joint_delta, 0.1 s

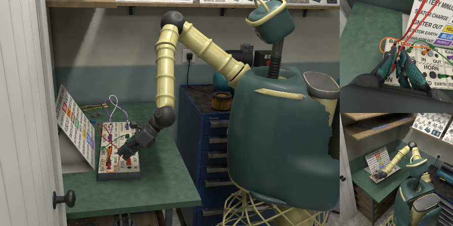R joints 127 4 59 125 -121 -62 122, 607 176 108, 68 15 -72, 21 -98 -1, 11. Torso joints 594. Base. Camera 211 1372 813, 16 -91 -38, -98 -19 4

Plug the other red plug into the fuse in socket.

R494494494498490497506497 B500500500
